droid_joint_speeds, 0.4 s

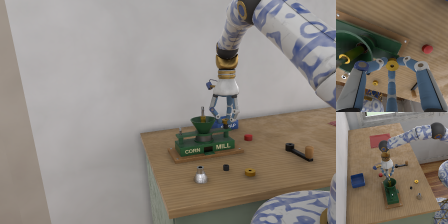R joints -15 45 -27 72 23 69 85, 623 6 111, -1 4 -100, -16 -99 -4, 23, tips 0 -19 146, 17 11 146, -17 9 146. Torso joints 578. Base. Camera -213 364 369, 96 -17 -23, -19 -98 -8

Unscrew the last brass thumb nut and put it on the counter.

[0.26, -0.08, 0.46, 0.01, -0.35, -0.06, -1.93, 0.94, 0.000, 0.000, 0.000, 0.000, 0.000, 0.000, 0.000, 0.000, 0.000, 0.000, 0.000, 0.000, 0.000]
